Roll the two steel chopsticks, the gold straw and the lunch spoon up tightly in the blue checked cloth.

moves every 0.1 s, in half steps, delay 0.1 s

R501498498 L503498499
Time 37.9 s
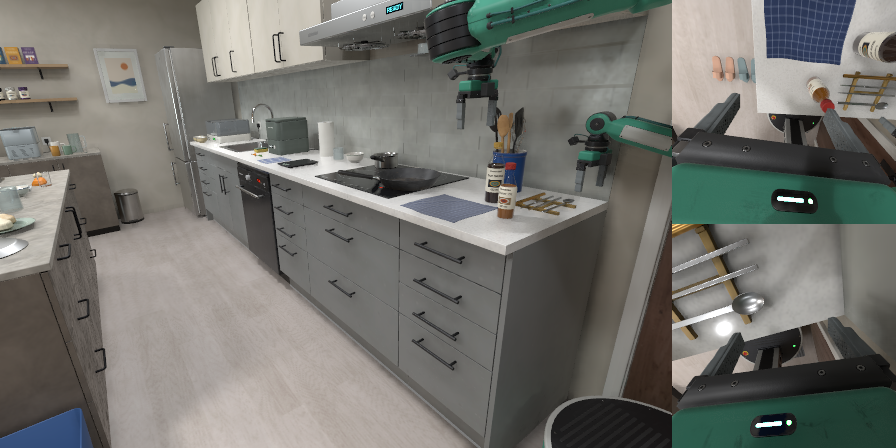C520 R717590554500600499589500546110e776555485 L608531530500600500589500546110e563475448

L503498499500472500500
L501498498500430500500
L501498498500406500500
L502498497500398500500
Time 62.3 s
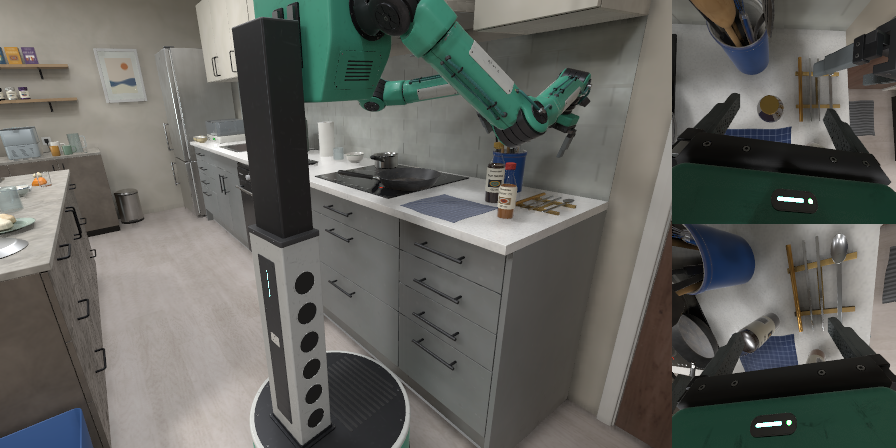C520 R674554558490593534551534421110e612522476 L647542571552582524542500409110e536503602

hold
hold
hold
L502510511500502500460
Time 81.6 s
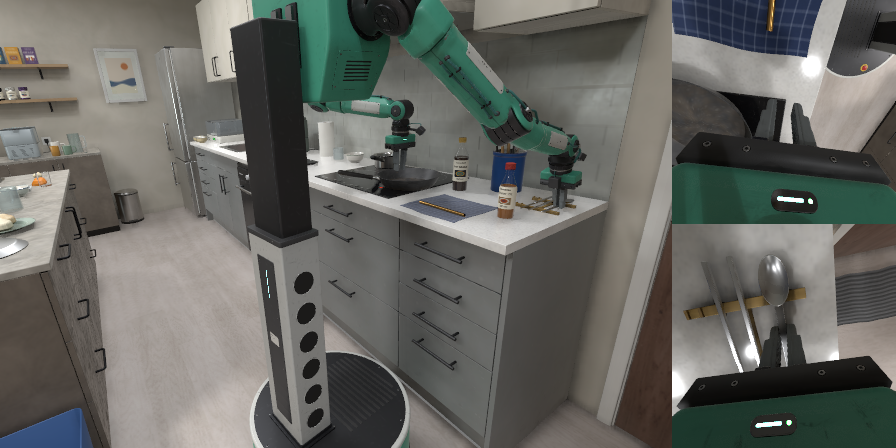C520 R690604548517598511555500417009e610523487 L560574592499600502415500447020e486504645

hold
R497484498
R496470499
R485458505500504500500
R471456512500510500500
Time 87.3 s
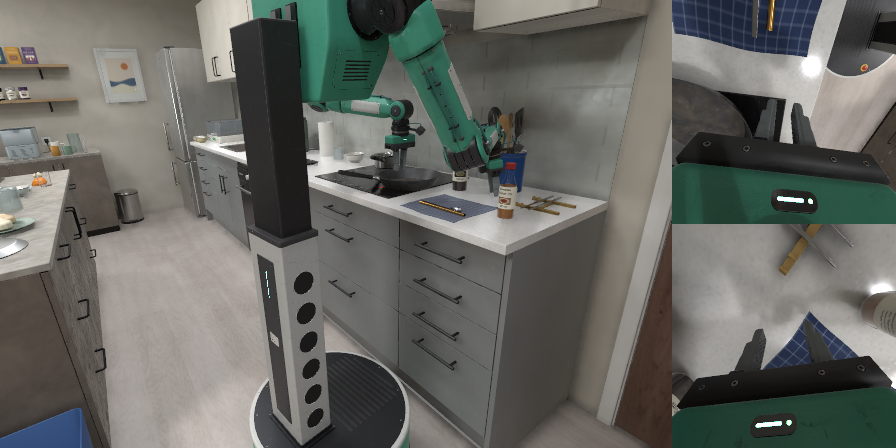C520 R648595567518598497497497400050e592538488 L560574592499600502415500447020e486504645

R597492475504446498500
R596490470504448498500
R596490467502448497500
R581490474502456497500
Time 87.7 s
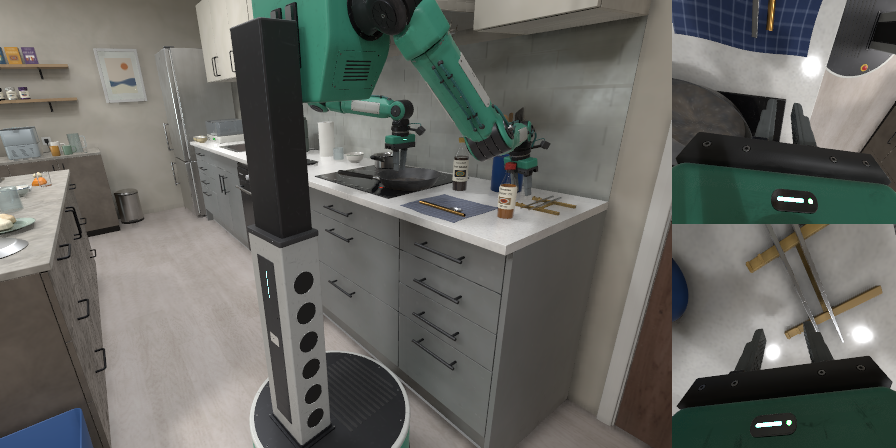C520 R670594562518598506536499407050e603529485 L560574592499600502415500447020e486504645

R560492482501468498500
R534494489501480498500
R510496495
R499496497500498500500
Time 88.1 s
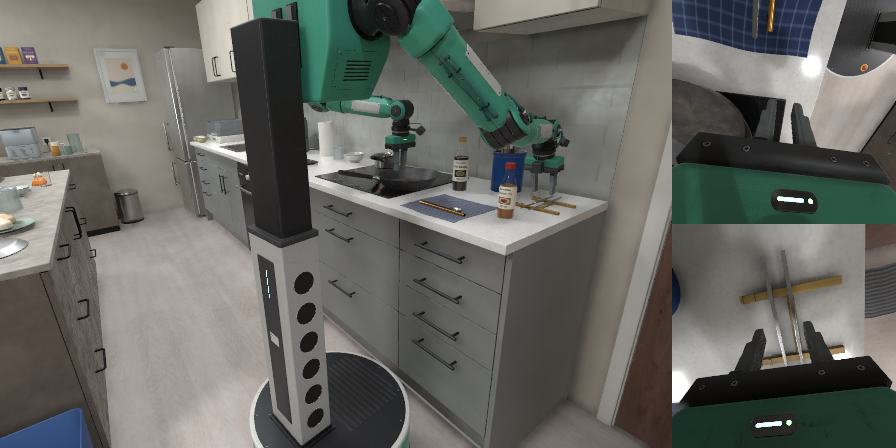C520 R681593559517598511555500417050e608525486 L560574592499600502415500447020e486504645

hold
hold
R496510499
R498524499
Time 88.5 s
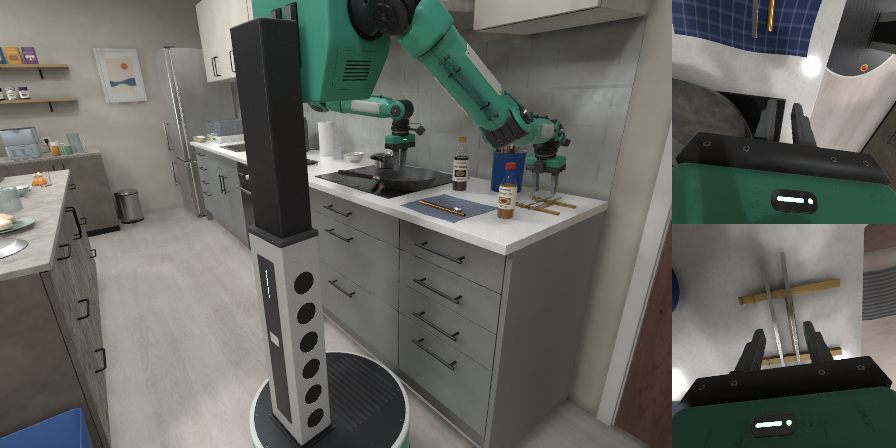C520 R682593559517598511556500417050e608525486 L560574592499600502415500447020e486504645

R498534499
R497536498
R497530498
R497520498
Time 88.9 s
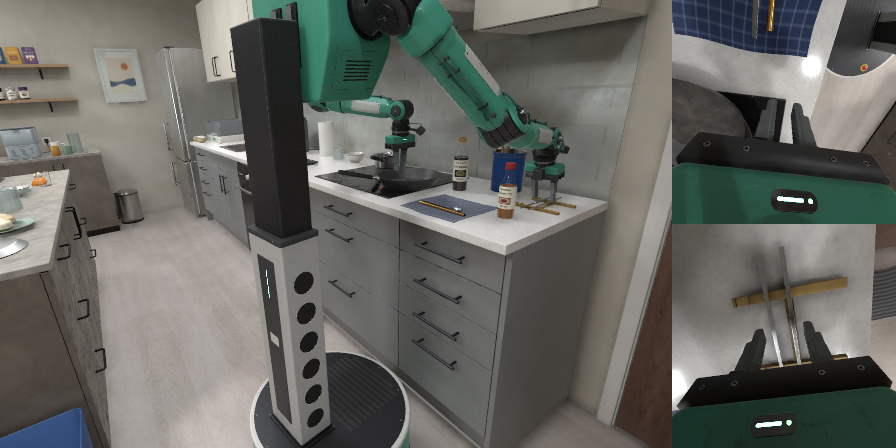C520 R682600559517598511556500417050e607525489 L560574592499600502415500447020e486504645

hold
R497500498
R498498499500500500460
R498498499500500500460
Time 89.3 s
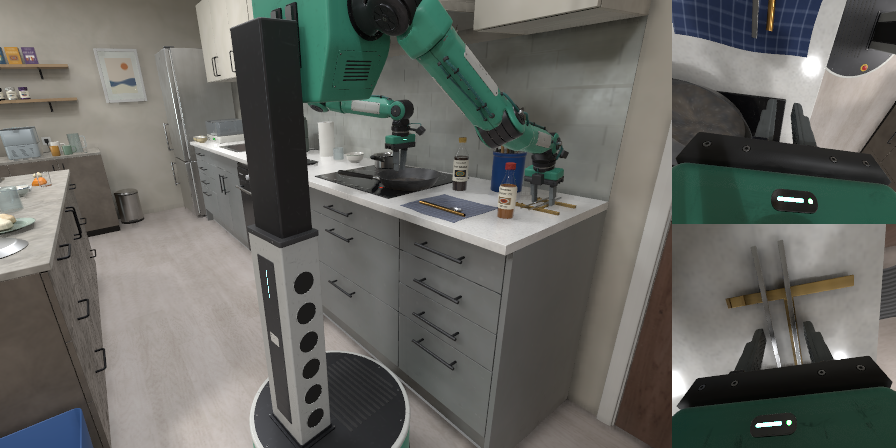C520 R682603559517598511556500417050e607525490 L560574592499600502415500447020e486504645

R498496499500500500460
R497496498500500500478
hold
hold
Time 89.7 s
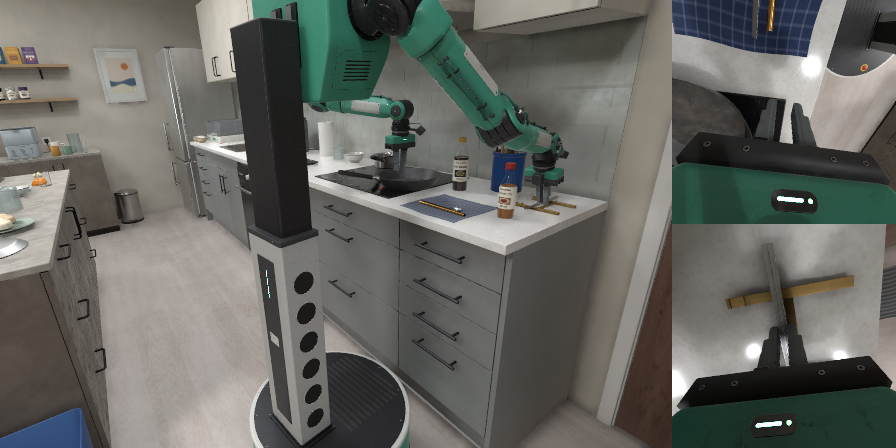C520 R682603559516598511556500417011e607525490 L560574592499600502415500447020e486504645

hold
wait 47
R496496499
hold
R496496499
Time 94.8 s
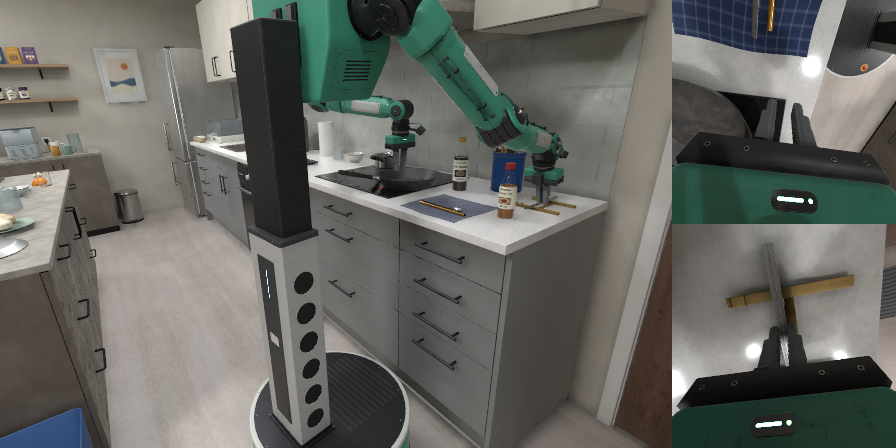C520 R681603559516598511556500417011e607525490 L560574592499600502415500447020e486504645

hold
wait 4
R497482498
R496468499500502500500
R481458504500510500500
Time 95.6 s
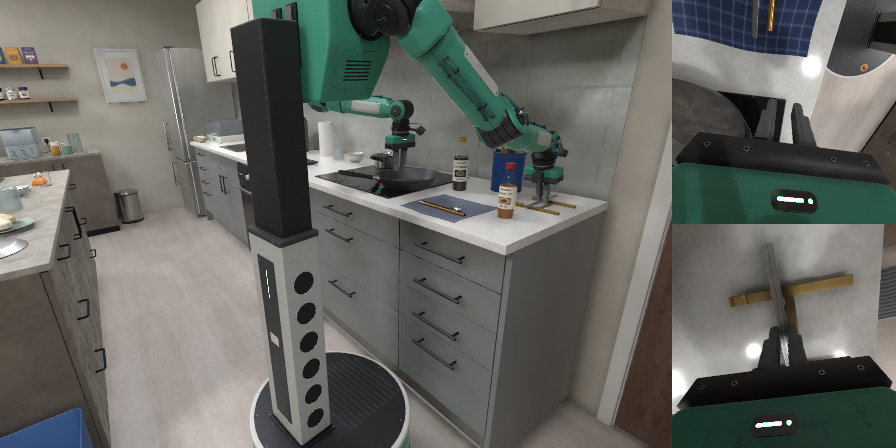C520 R681601559517598511556500417011e607525489 L560574592499600502415500447020e486504645

R462458511500520500500
R436472518500536500500
R414490525499548502500
R403500528496554502500e457530518
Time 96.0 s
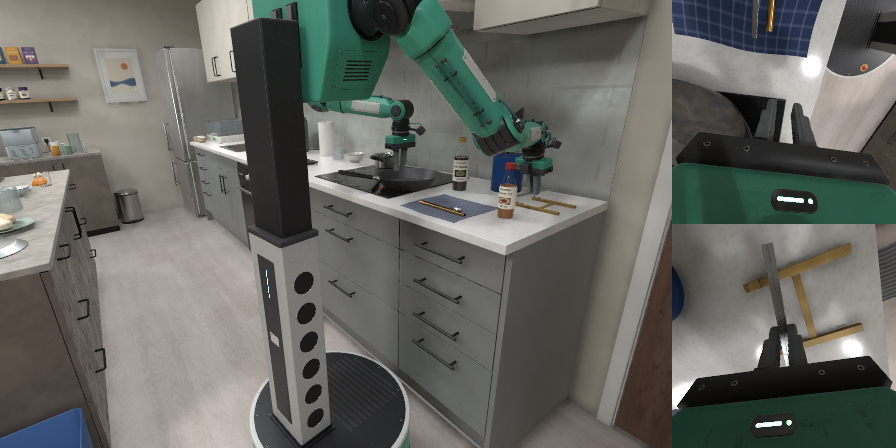C520 R669594562519598506533500406011e601531486 L560574592499600502415500447020e486504645

R400500528496556502500
R397500523499558502500
R396500516500558500500
R395500508500556500500
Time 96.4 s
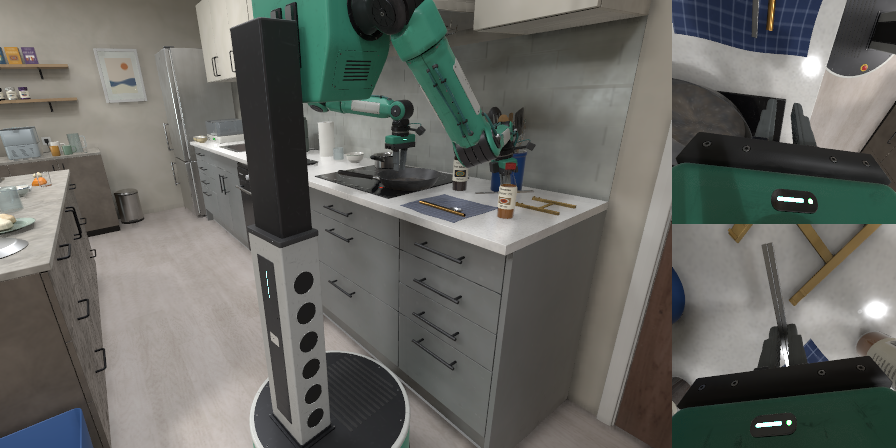C520 R647594567518598496490498401011e589539489 L560574592499600502415500447020e486504645

R393498507500556500500
R394500502500556500500
R392500497500558500500
R392502487500558500500e423528505
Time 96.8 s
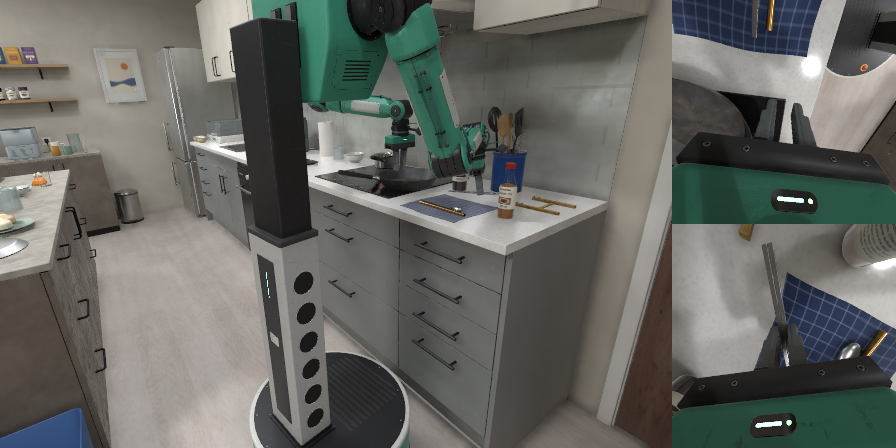C520 R624595568515598489449499414011e572547491 L560574592499600502415500447020e486504645

R394502479499556497500e423526497
R400506473499554497500
R413510477499548497500
R437522483500534500500
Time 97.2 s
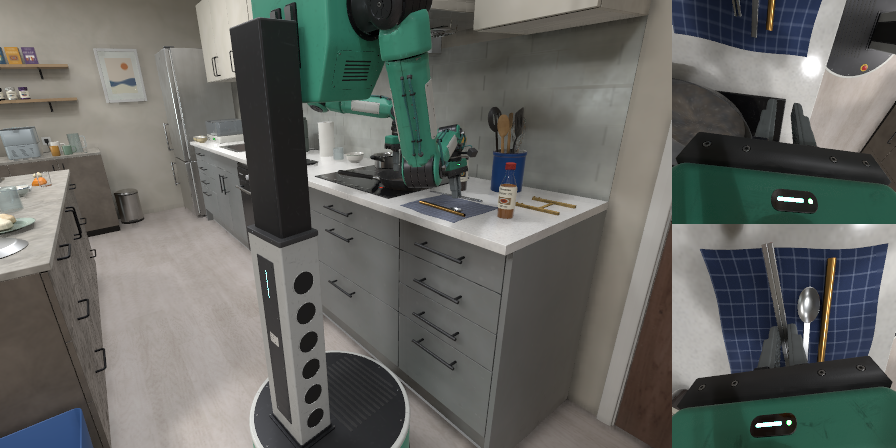C520 R602596563512598484419500441011e554552489 L560574592499600502415500447020e486504645

R466530490500518500500
R487530494
R497522498500502500500
R499510497
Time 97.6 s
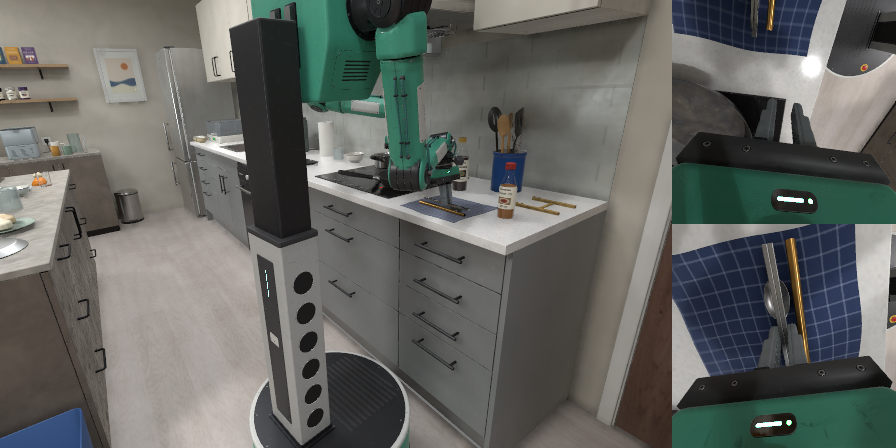C520 R598602562510598482415500448011e549553488 L560574592499600502415500447020e486504645

R499502497
hold
hold
hold
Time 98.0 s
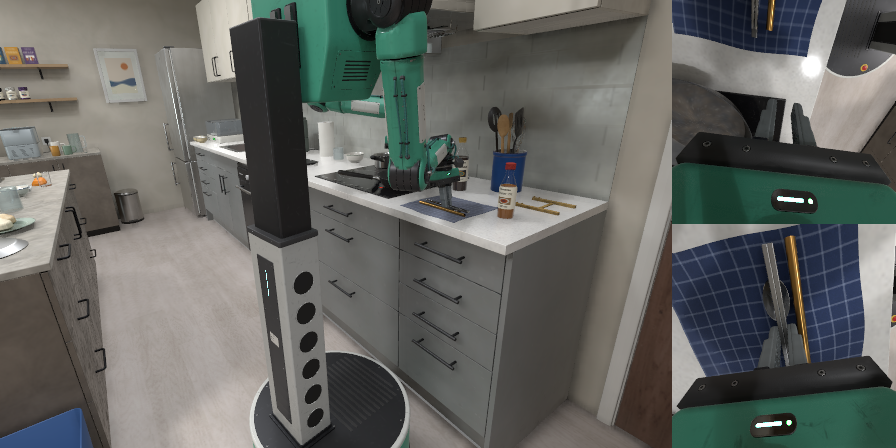C520 R598603562510598483415500448011e549553488 L560574592499600502415500447020e486504645

hold
R501498498
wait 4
R499500497
R499500497500500500510
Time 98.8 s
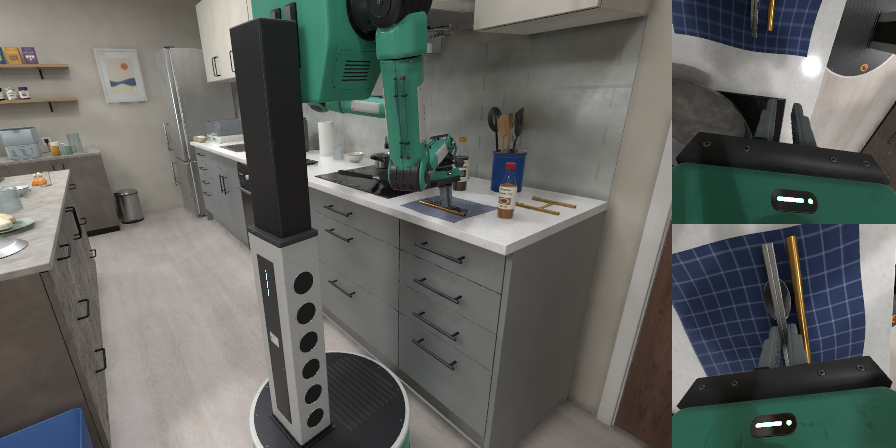C520 R598603562510598483415500448011e549553488 L560574592499600502415500447020e486504645

R499498497500500500508
hold
R499490497
R499482497
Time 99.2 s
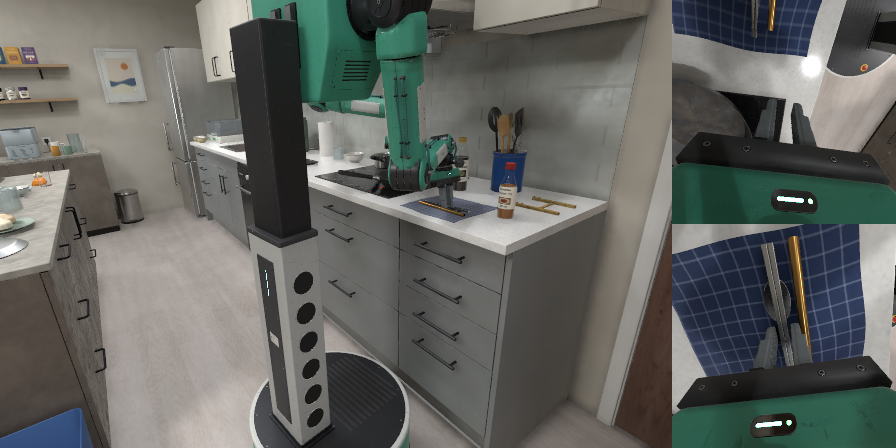C520 R598603562510598482415500448019e549553488 L560574592499600502415500447020e486504645

R496472488502500501500
R490464475505500503500e496504476
R481470452509500504500e487510451 L502506489
R472484429514500507500 L506520476
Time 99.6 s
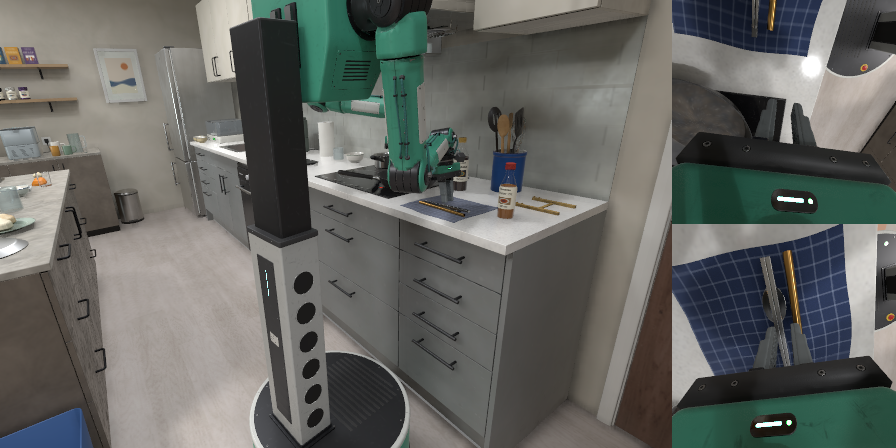C520 R597596558509599485415500448019e549554486 L560574592499600502415500447020e486504645

R466494416515500510500 L512538455
R466496416515500510500 L519554441498500499500e536532464
R472498429513500509500 L523564432
R481500449508500505500 L524568430498500499500
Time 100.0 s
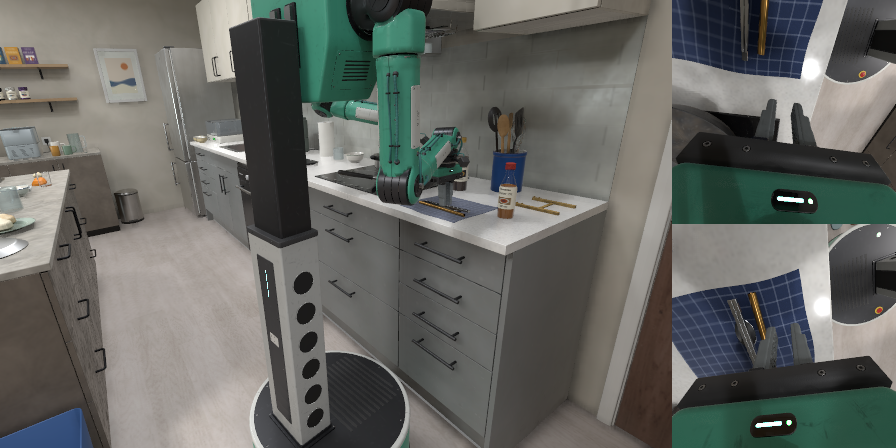C520 R590595539502600498415500448019e538556464 L564586580499600501415500447020e494511637

R490500472505500503500 L519558441
R495500490 L513542458498500496500
L506522476
hold
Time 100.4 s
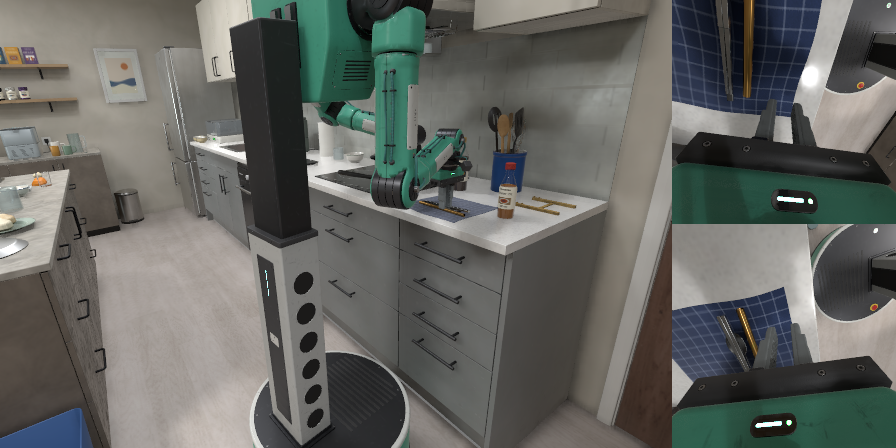C520 R588595536500600500415500448019e535556460 L568595570500600500415500447020e498518629

hold
L498498499
hold
R498506499 L497506498
R498516499499500502500 L497516498
